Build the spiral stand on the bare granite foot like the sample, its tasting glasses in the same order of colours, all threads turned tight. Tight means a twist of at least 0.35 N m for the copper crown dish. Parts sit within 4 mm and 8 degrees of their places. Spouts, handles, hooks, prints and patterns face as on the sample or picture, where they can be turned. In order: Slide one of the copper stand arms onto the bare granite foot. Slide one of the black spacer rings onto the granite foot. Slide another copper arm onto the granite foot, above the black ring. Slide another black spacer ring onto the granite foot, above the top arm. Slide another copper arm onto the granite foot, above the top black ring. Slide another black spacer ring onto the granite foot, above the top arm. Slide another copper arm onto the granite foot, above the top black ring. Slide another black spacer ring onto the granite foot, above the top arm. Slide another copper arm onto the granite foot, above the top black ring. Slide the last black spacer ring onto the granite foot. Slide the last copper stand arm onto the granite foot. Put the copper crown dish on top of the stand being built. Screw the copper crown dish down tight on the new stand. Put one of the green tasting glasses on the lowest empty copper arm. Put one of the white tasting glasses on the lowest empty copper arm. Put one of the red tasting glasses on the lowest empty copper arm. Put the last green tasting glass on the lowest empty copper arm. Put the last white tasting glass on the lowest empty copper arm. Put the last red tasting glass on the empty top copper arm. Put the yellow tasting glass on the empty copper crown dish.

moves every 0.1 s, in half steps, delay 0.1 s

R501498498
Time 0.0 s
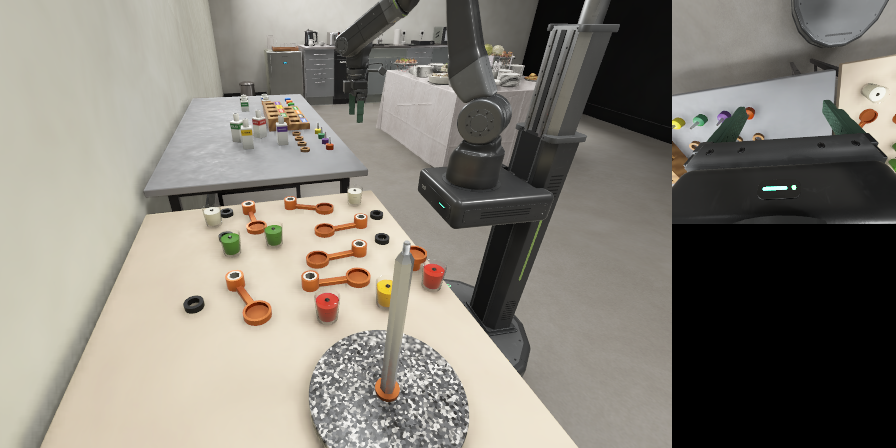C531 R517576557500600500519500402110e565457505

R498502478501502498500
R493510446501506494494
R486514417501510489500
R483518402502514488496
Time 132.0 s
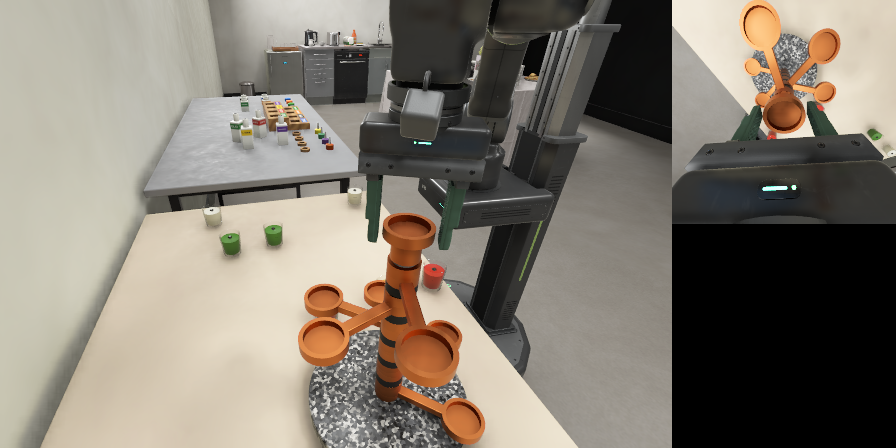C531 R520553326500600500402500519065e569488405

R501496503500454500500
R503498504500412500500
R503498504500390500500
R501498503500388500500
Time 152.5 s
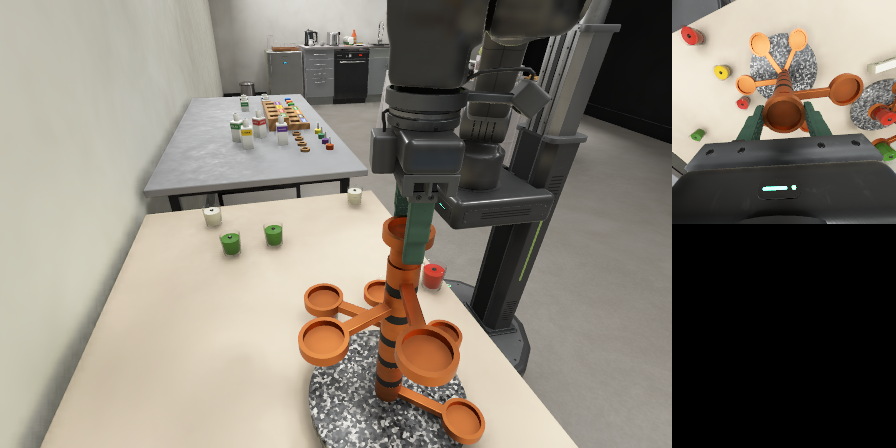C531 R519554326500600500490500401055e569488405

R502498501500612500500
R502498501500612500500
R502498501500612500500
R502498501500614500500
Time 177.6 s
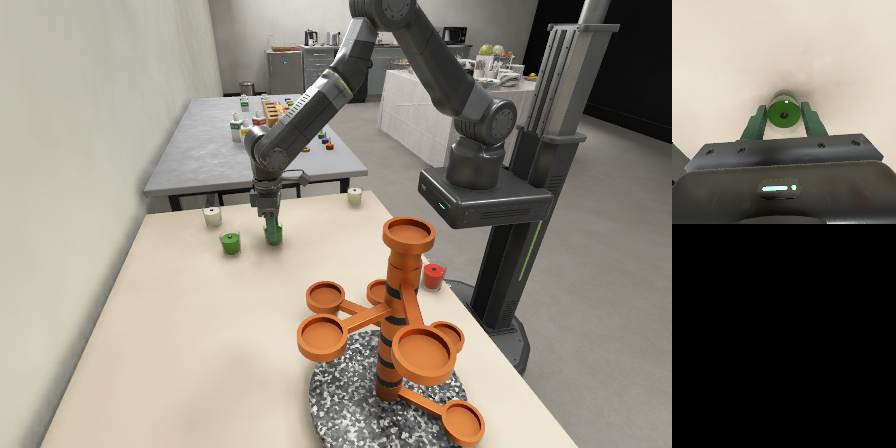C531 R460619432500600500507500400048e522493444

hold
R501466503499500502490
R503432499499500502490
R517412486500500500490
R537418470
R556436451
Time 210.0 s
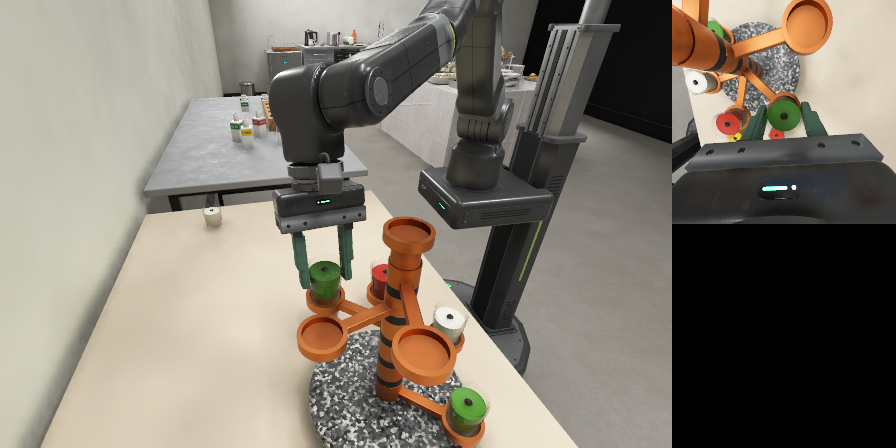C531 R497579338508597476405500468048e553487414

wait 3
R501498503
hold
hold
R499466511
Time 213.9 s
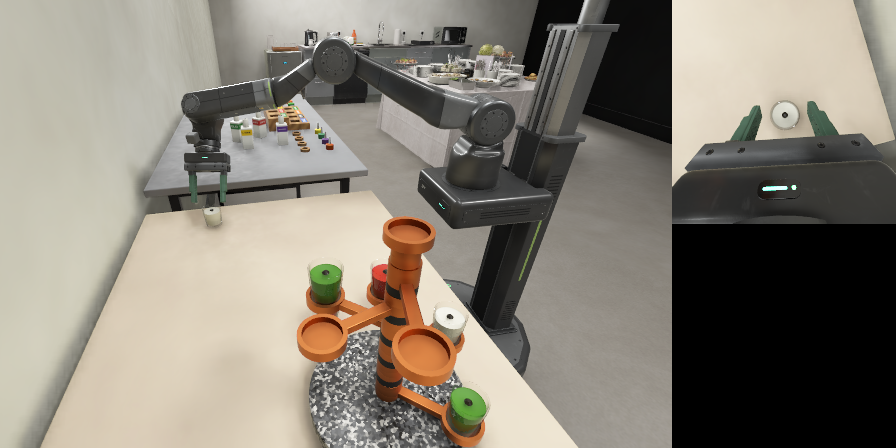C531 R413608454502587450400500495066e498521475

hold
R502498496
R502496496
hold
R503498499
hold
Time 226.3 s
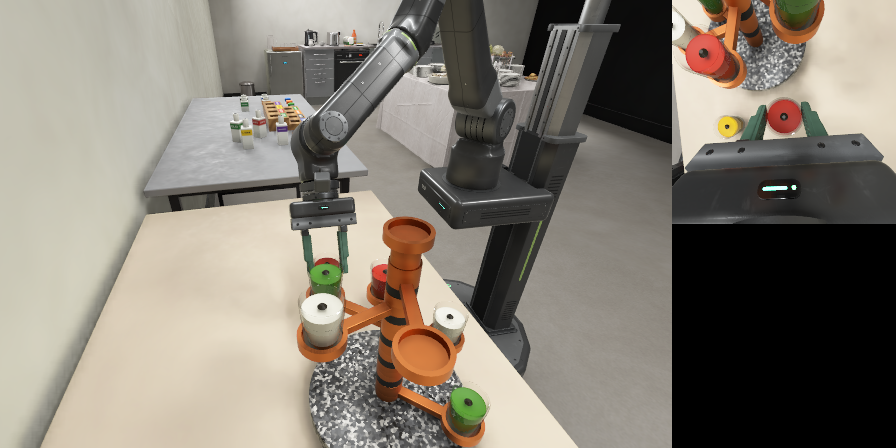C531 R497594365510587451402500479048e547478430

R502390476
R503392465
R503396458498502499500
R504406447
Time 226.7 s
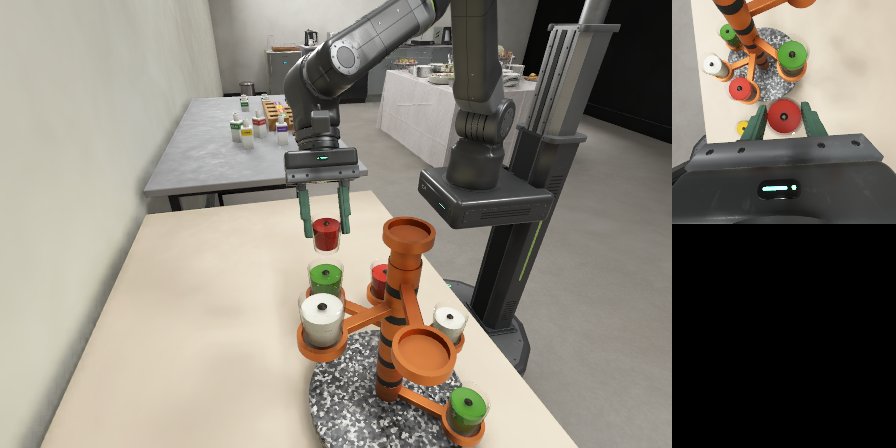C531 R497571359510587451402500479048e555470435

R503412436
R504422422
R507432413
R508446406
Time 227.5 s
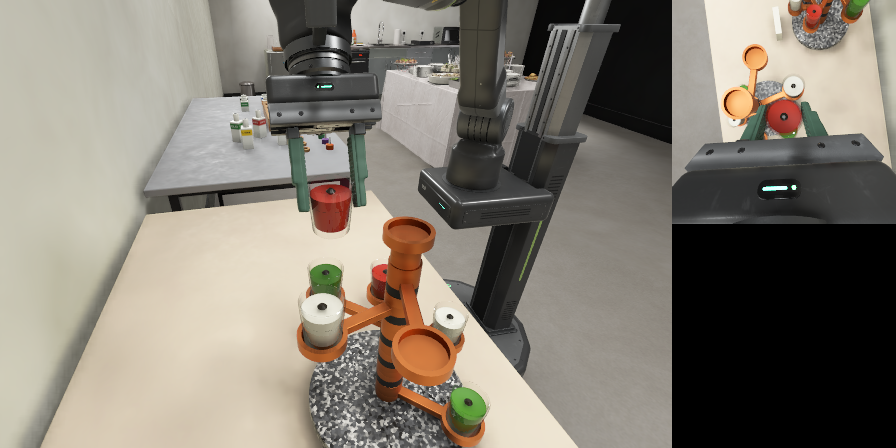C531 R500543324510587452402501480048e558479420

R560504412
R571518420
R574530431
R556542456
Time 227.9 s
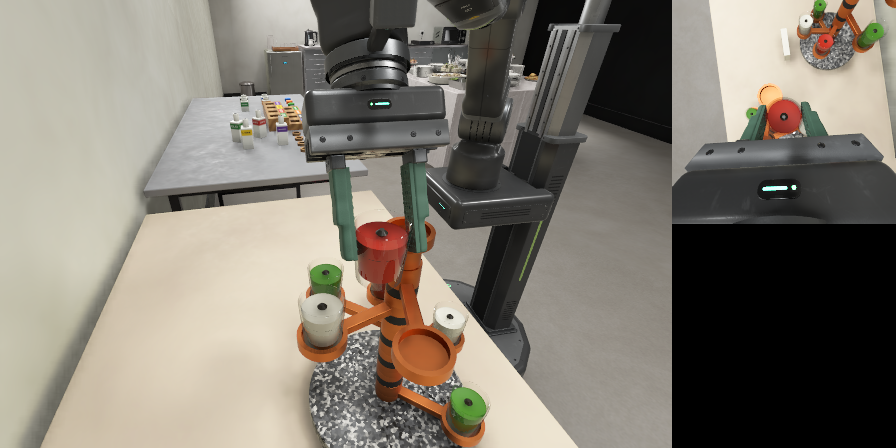C531 R512544304510587452402501480048e562488408

R533548477
R513532493
hold
R503496504
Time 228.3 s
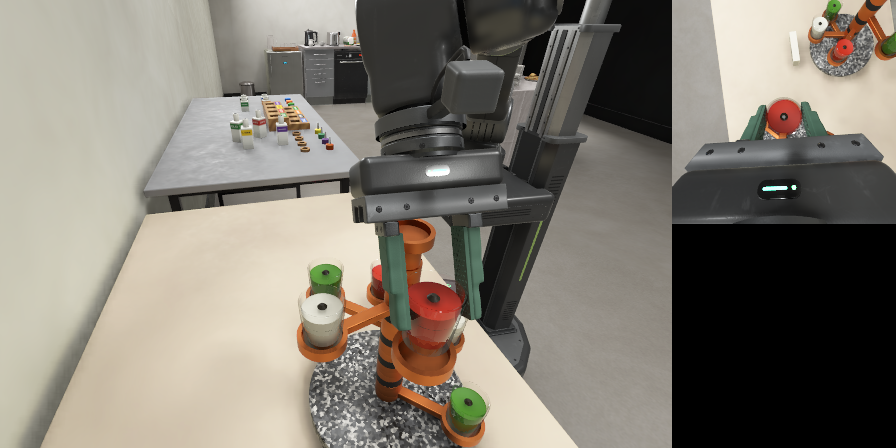C531 R520553297510587451402501481048e565491403

hold
R504498502
R504508502
R503518504499500502500
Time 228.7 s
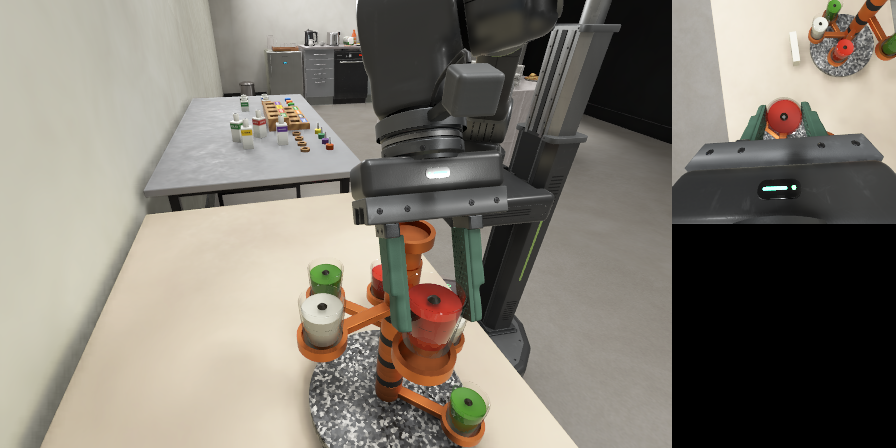C531 R520553297510587451402500480048e565491403

R501520503
R501514503500500500512
R503508504
hold
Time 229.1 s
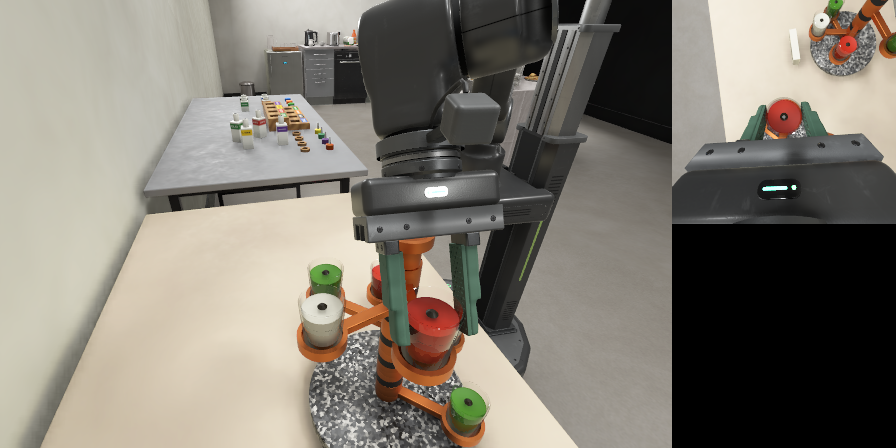C531 R520558297510587451402500480048e565492403

hold
hold
hold
hold
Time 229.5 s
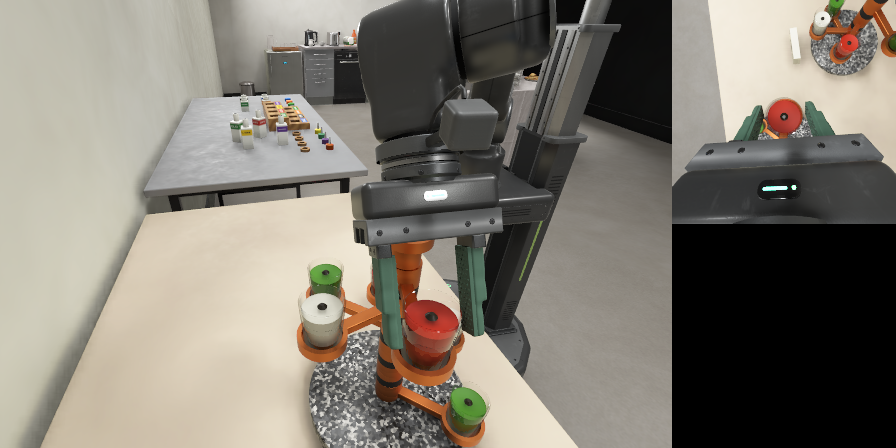C531 R520558297510587451402500480060e565492403

hold
R498472517
R495444534
R490420552504502502500
R488416560508502502500
R482422570512500502500
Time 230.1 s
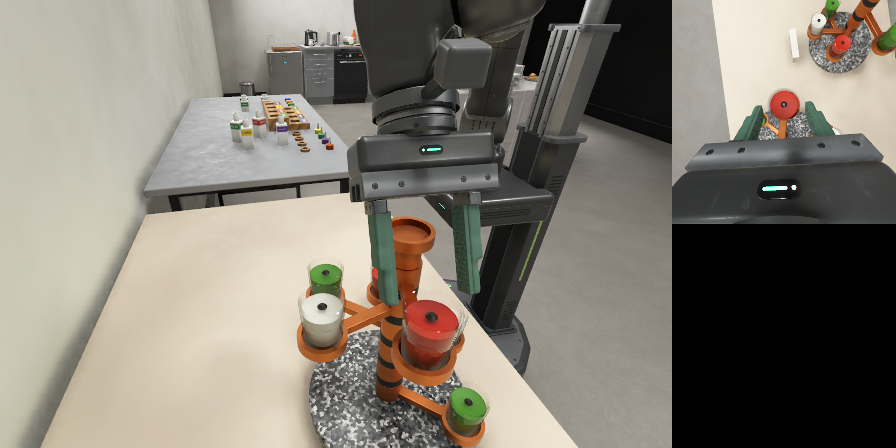C531 R519548303509587452402500481060e566486408

R475436580519500503503
R468458587525500505500
R461480592528502506505
R458506593531502506500
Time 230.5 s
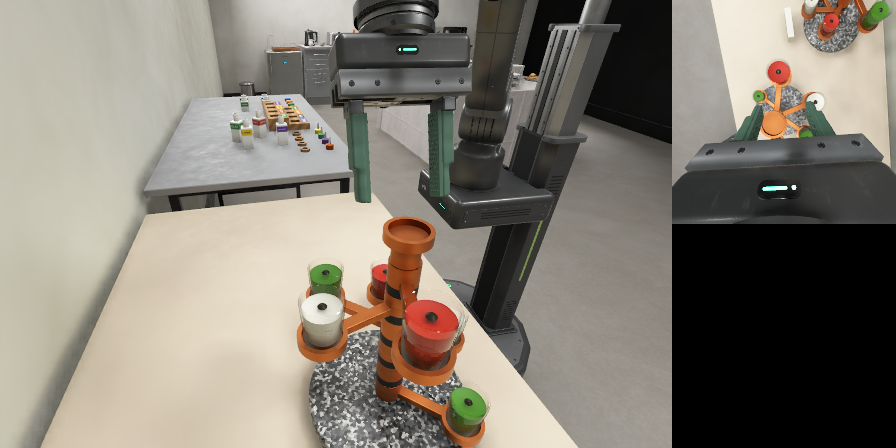C531 R514535319507593464402500481063e566479415

R461528592533500507500
R472550589529500505500
R486562584520500504500
R501572578512502502500
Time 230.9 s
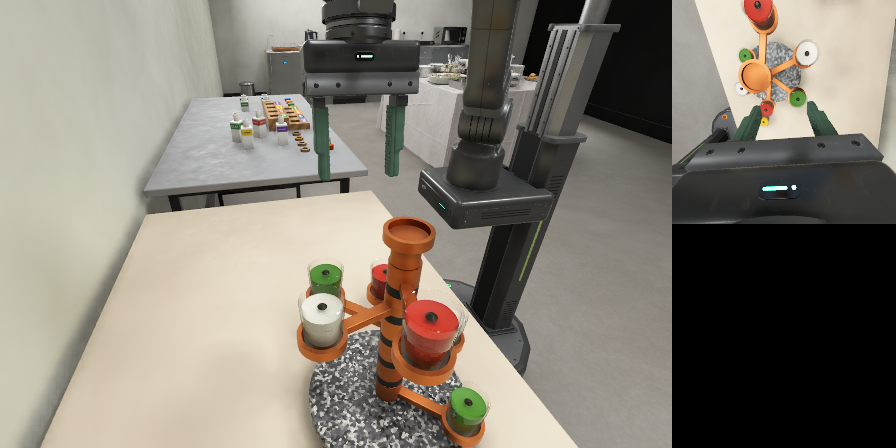C531 R506540338503599485402500482065e564477419

R513576571506502501503
R522580564502500501500
R529582559497500501500
R534584555494500499500
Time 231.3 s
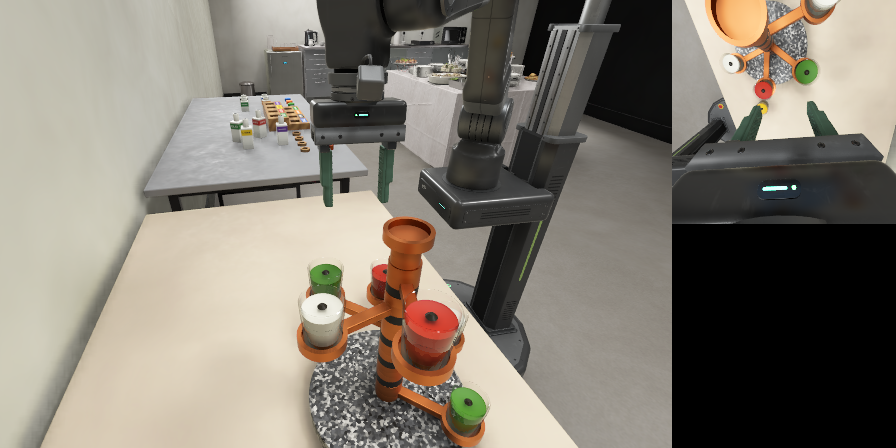C531 R507557353502600490402500483065e566471426

R536584551492500498500
R538584548489500499500
R541584545489502499500
R541584545489502499500
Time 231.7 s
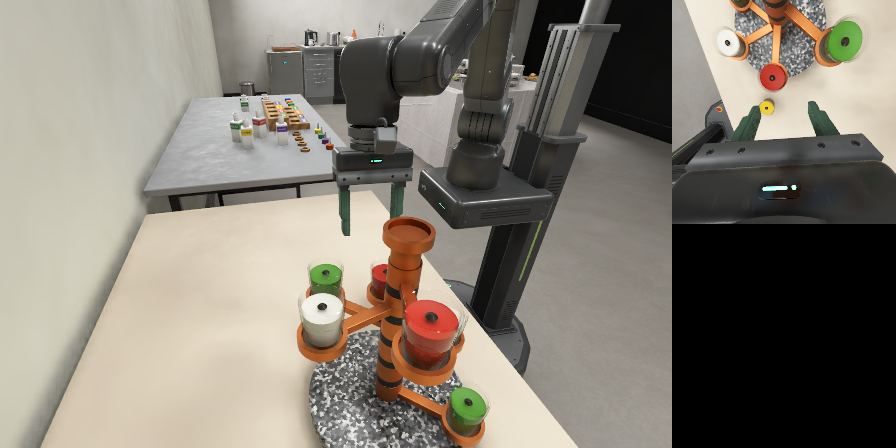C531 R515575364503599484401500483068e568468430

R541584545489500499500
R538586544489500499500
R534588537492500498500
R522580526
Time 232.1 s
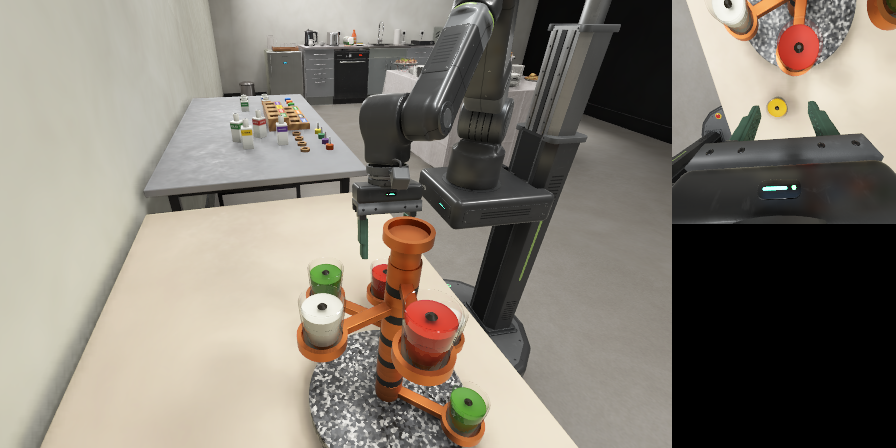C531 R523594373503597476401499484068e567468430

R513564514498500499500
R507534508
hold
R501498503
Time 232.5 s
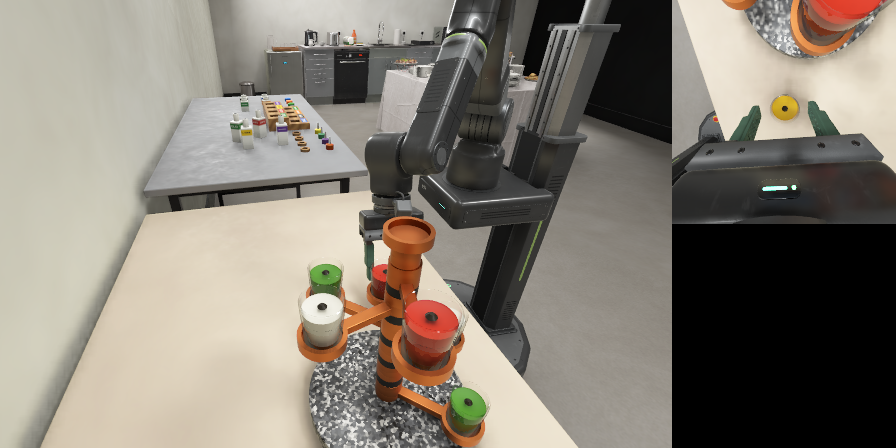C531 R526608377504597474401500484068e563473425

hold
R500504500
R500526500
R500548500
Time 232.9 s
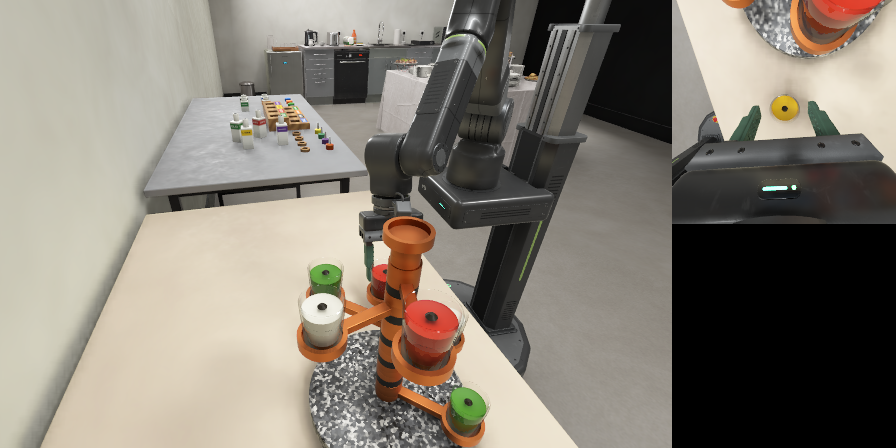C531 R526609377504597474401500484068e563473424

R499552502
R501540503
R501520503
hold
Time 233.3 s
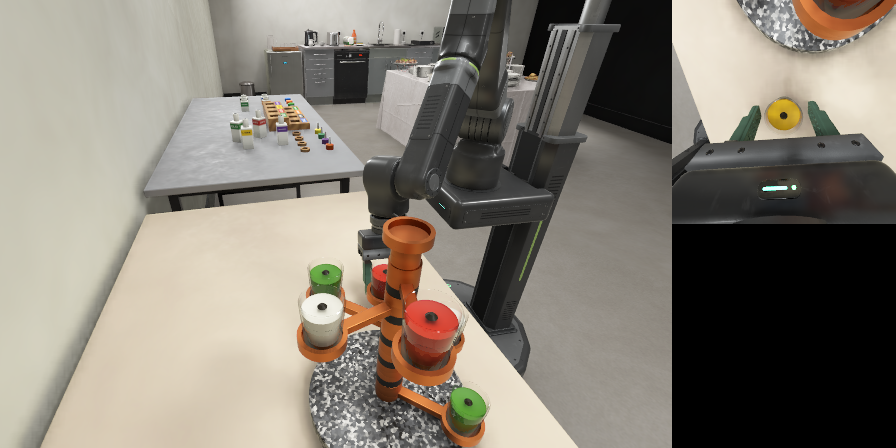C531 R526619377504597475401500484068e559479419

hold
R504498502500502500467
hold
hold
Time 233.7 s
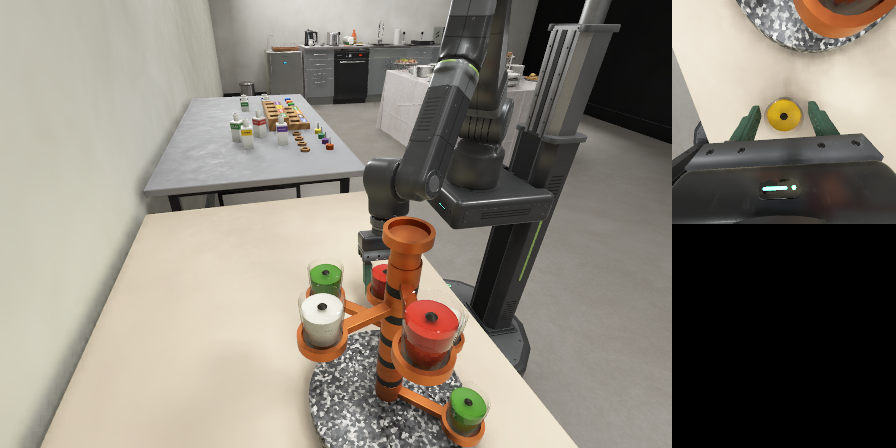C531 R526619377504597475401500484068e559480418

R499498502
hold
hold
hold
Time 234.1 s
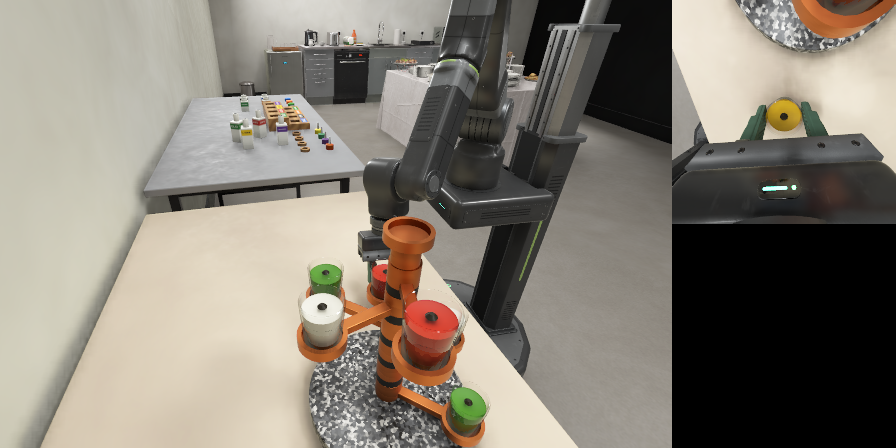C531 R526619377504597475401500484049e559480418

hold
R502466501
R502430501
R501402498
R501394494
R500390484
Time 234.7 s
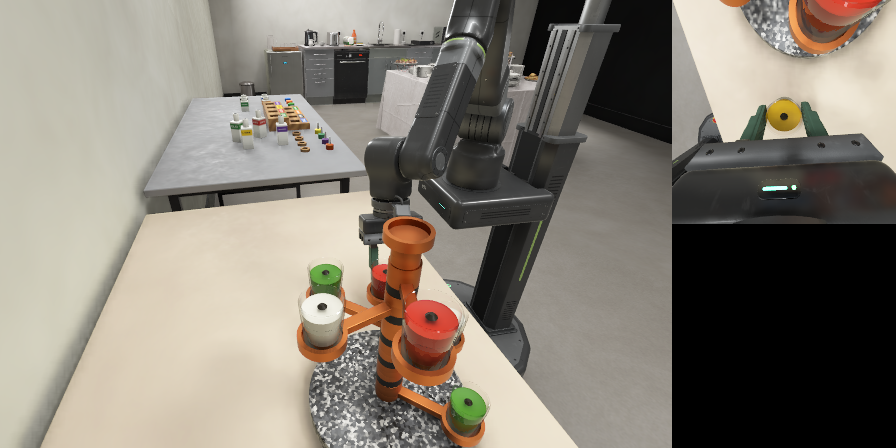C531 R526607376504597474401500484049e564473425

R497392476
R495394468
R494396460500502500500
R495400456
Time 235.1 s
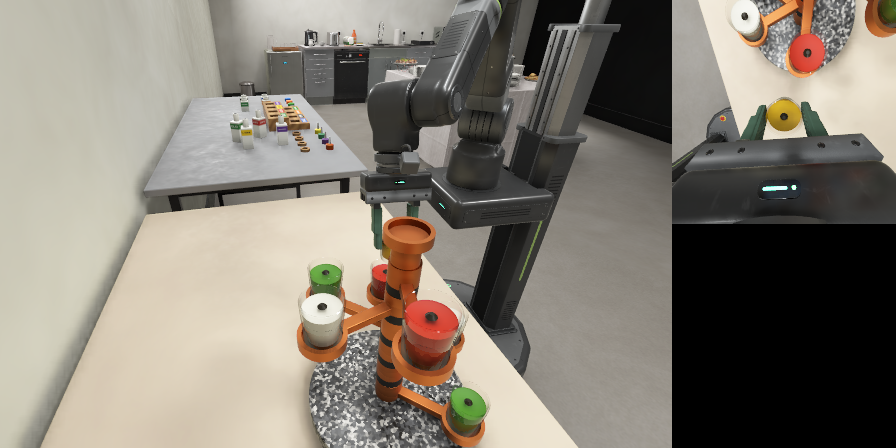C531 R525584371504597475401500484049e571464435

R495402451
R494404449
R492406443
R493410437
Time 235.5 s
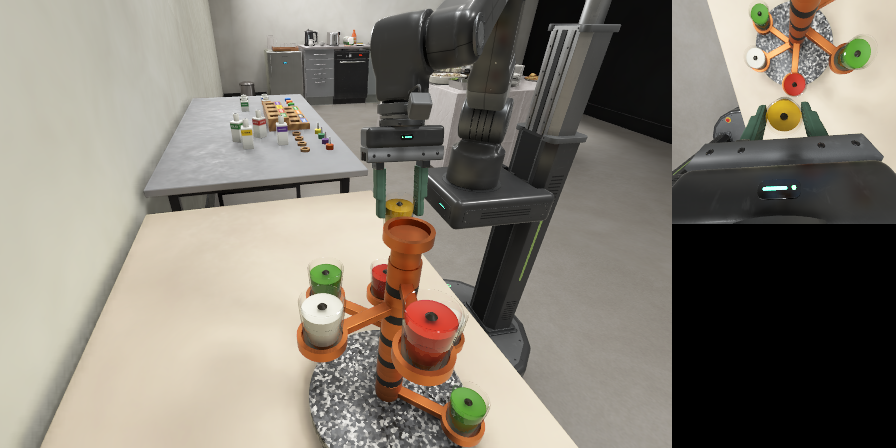C531 R524563361504597475401500485049e575461438

R492416432500502500500
R490422426
R490428419
R490440410
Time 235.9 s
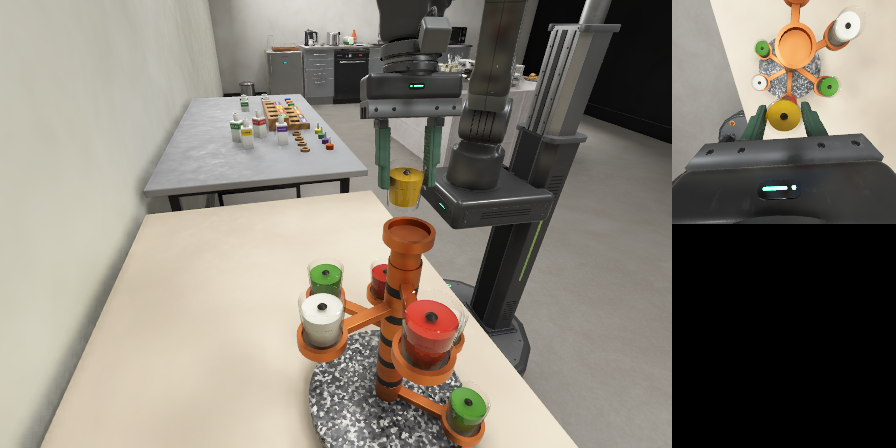C531 R522545345503597475401500486049e575464432

R488456409497502501500
R491488429
R495516454
R498518478
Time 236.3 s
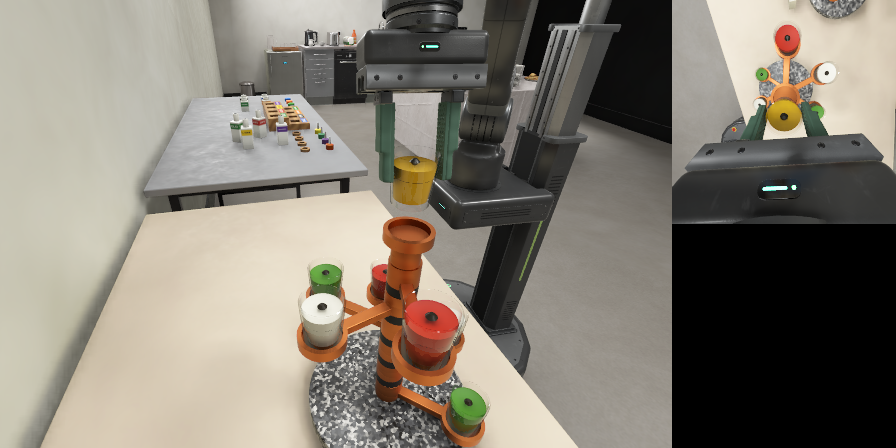C531 R520536327503597475401500487049e571474419

hold
hold
hold
hold
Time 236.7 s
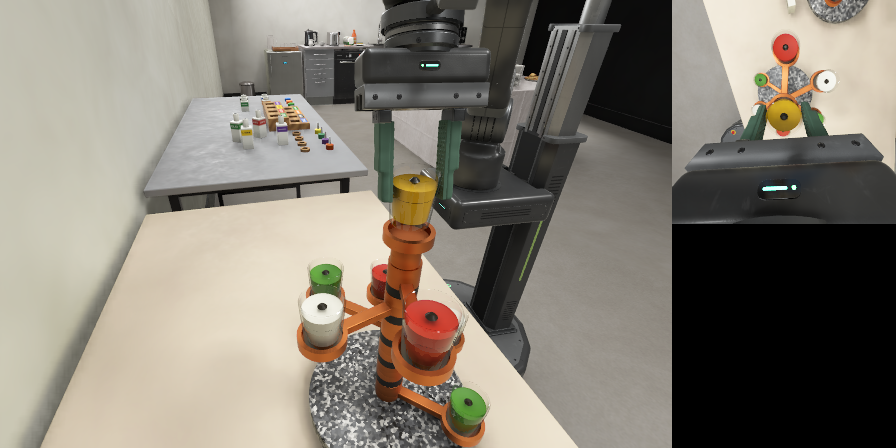C531 R519539324503597474401500487049e570476416

hold
R502508505
R503518506
R503520506
R503516504500500500512
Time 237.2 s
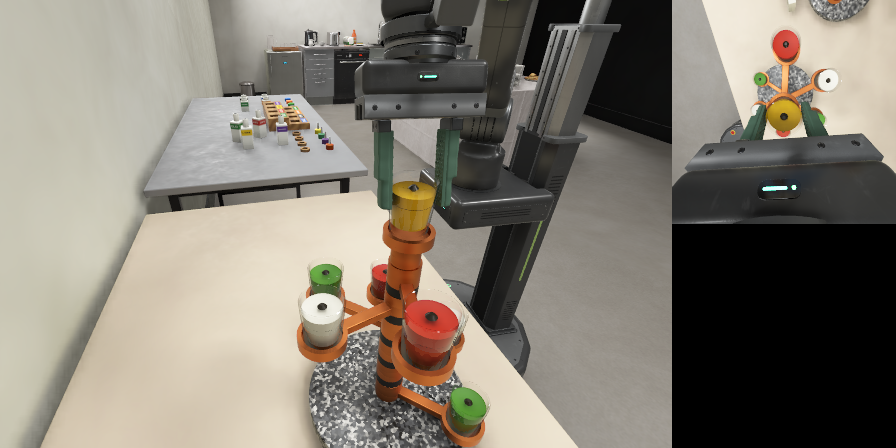C531 R519542325503597474401500487049e570476416

R503510504
hold
hold
hold
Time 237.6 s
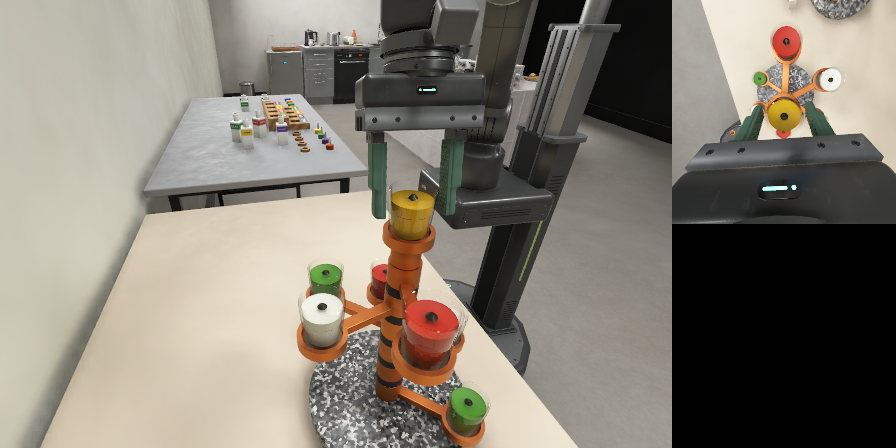C531 R520544325503597474401500487061e570476416

hold
R500466509
R499432518500500500513
R502406526
R503402527500500500512
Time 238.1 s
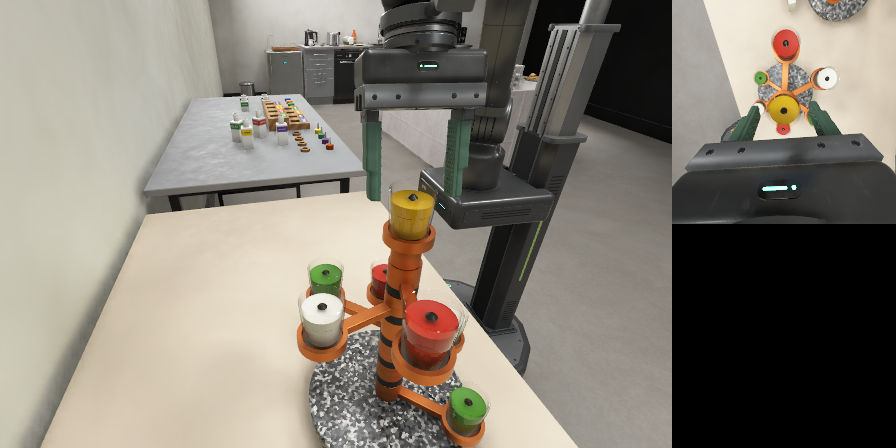C531 R519537326503597474401500487074e570475418

R505408523
R507428517
R506460510
R502486505
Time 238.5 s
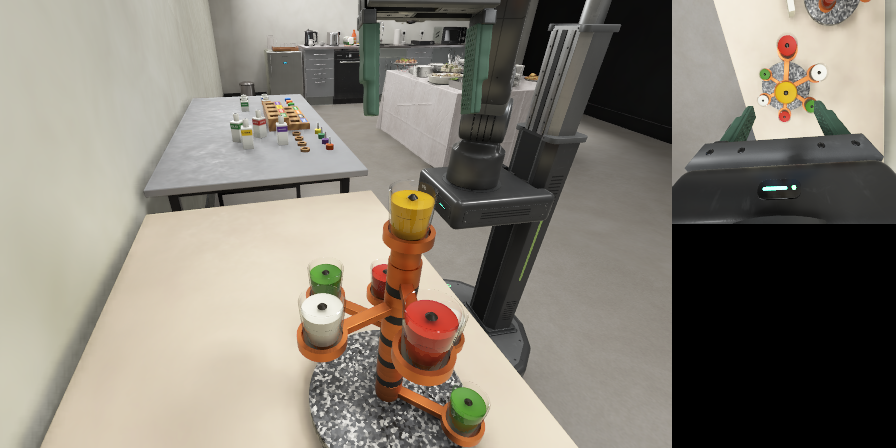C531 R520518331503597474401500487086e572472421

R501498503
hold
hold
hold
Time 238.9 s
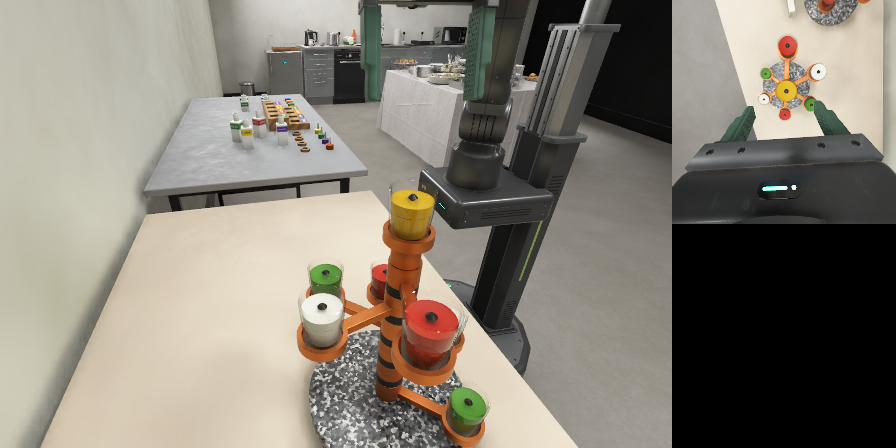C531 R520517331503597474401500487086e572472422

hold
hold
hold
hold
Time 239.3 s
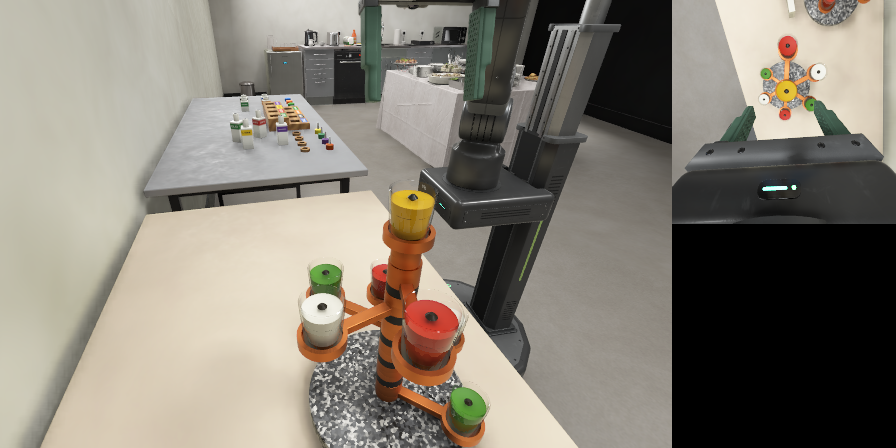C531 R520517331503597474401500487086e572472422

hold
hold
hold
hold
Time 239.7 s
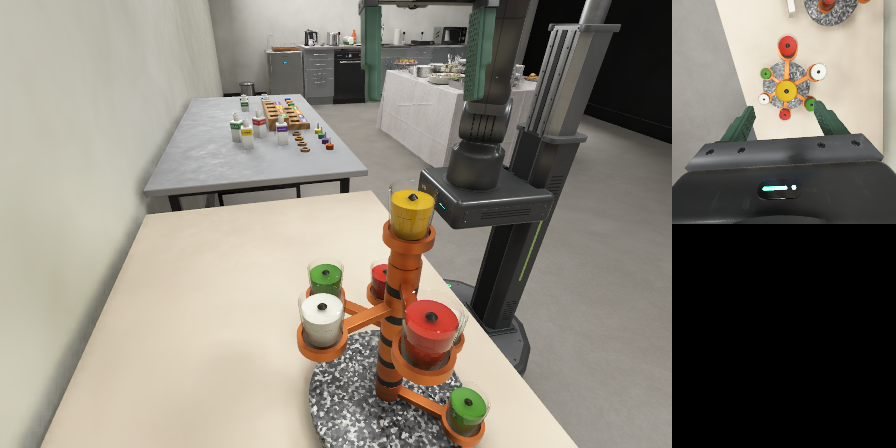C531 R520517331503597474401500487086e572472421

done
